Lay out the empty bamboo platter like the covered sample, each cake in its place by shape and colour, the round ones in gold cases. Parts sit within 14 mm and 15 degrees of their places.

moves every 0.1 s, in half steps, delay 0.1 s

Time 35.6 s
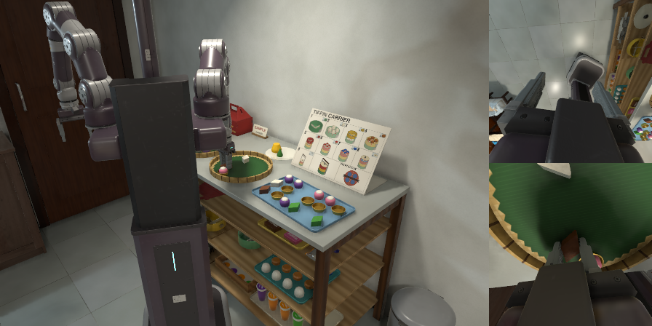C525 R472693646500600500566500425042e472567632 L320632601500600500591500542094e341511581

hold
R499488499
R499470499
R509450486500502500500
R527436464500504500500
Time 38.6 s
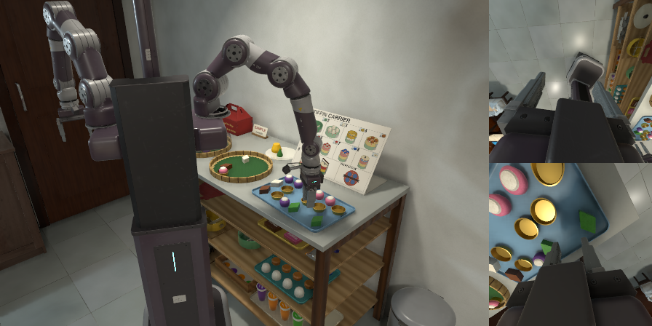C525 R557680531499600501511501401042e529559541 L321631601500600500591500542094e341511581

R530524456499504499500
R515520478
hold
R500502500
hold
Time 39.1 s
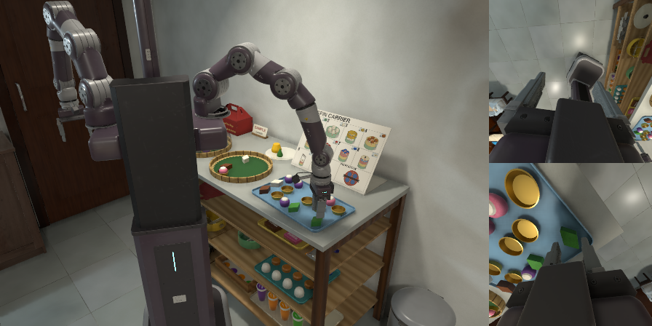C525 R561684525500600500509500400042e531565538 L321631601500600500591500542094e341511581

hold
hold
R497510500
R497524500500502500500
R497534500
R500534500
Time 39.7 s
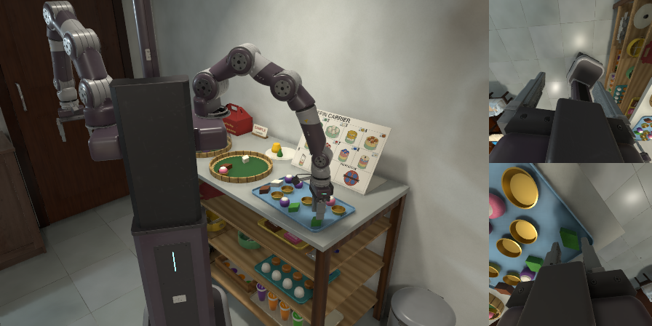C525 R561687525500600500509500400042e531569537 L321632601500600500591500542094e341511581

R500526500
R499514501499500499488
R499506501
hold
hold
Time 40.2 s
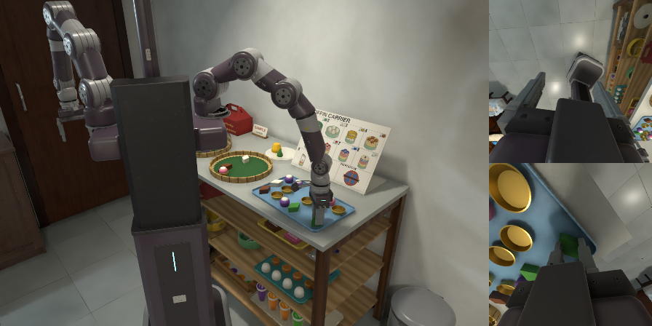C525 R561692525500600500508500400030e531573537 L321631601500600500591500542094e341511581

hold
hold
hold
R499492501
R497480500
R497462500
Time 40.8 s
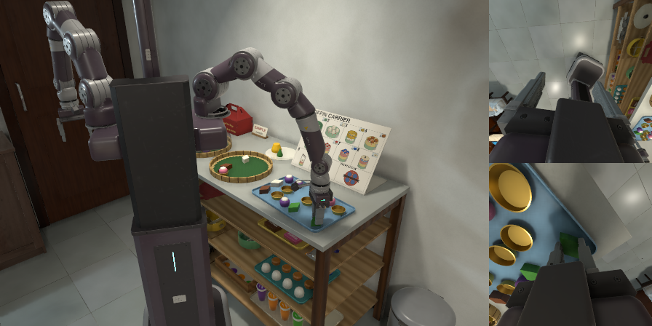C525 R561691525500600500508500400030e531571537 L321631601500600500591500542094e341511581

R500450500
R500454500
R499468501
R499482501
hold
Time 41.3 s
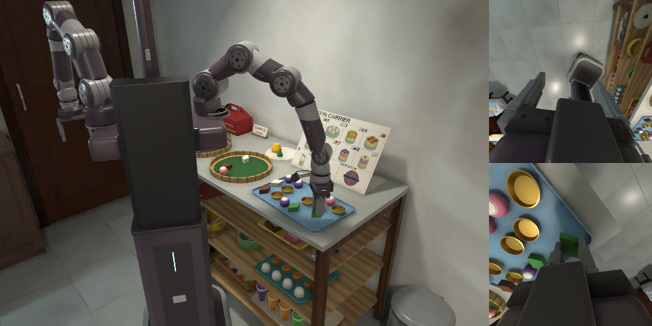C525 R561682525500600500508500400030e530563538 L321632601500600500591500542094e341511581

R500498500
hold
hold
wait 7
R491486511500498500500
R483474526500494500500
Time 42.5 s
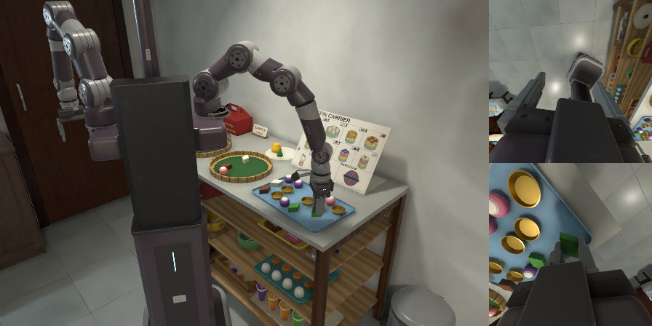C525 R560681526500600500509500400030e530562538 L321631601500600500591500542094e341511581

R467472555500486500500
R452478580500480500500
R443486594500476500500
R439492600501474501500
R439496600501470501500
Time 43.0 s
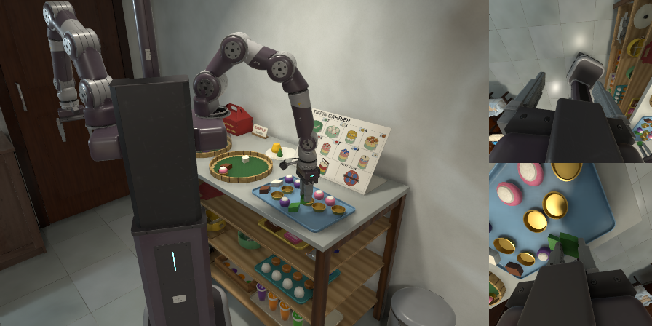C525 R549676545500600500526499403030e528552550 L321632601500600500591500542094e341511581

R441498598501468501500
R438500598501466501500e481492574
R438500598501464501500e464496576 Le500500500
R439498600500462500500e450500579 Le499500501
R441498601500460500500e447500579
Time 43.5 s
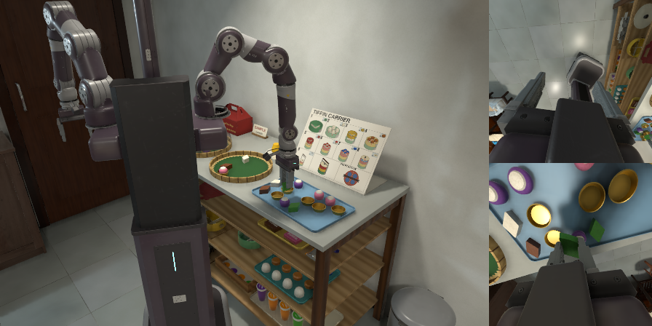C525 R534676571500600499554499416030e521550570 L321631601500600500591500542094e341511581

R439500600501460501500e447500576 Le500502500
R440500597501460501500
R441498595503460500500
R444500595503460500500
R441500595501460501500
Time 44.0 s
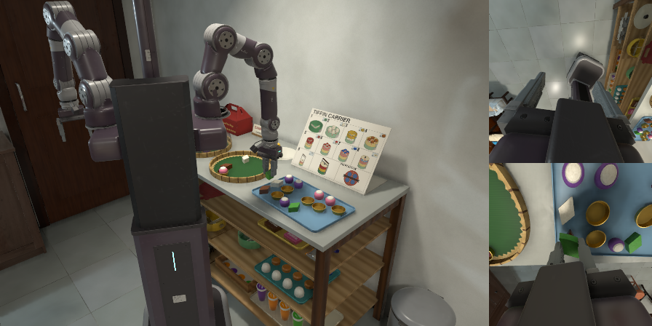C525 R519676596500600500580500440030e509550590 L320632601500600500591500542094e341511581

R442498597501460501500
R442498597501462501500
R441498598501460501500
R441498601500460500500
R441498601501462501500e439512549 Le499500501
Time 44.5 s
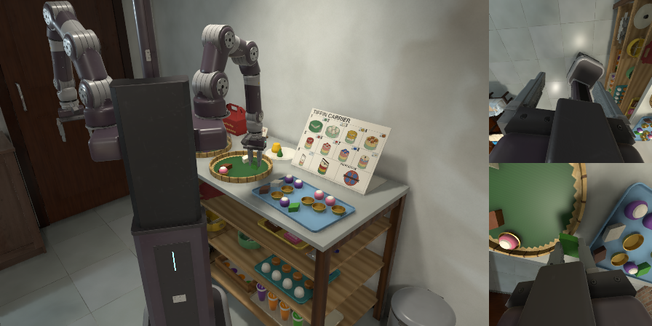C525 R504676621500600499596499471030e495551608 L320632601500600500591500542094e341511581

R439498600501464501500e446510550
R439498600503466503500
R439500600501468501500
R439504600501470501500
R440508597501472501500
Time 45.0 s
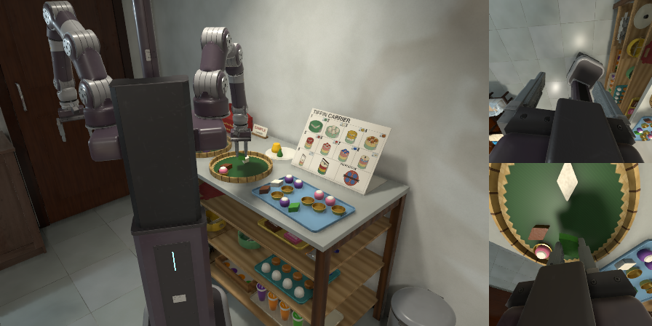C525 R489676646501600499600499501030e482555620 L320632601500600500591500542094e340511581

R444516593503476503500
R455532575503480503500
R470548553503486500500
R483554529503492500500
R494550511
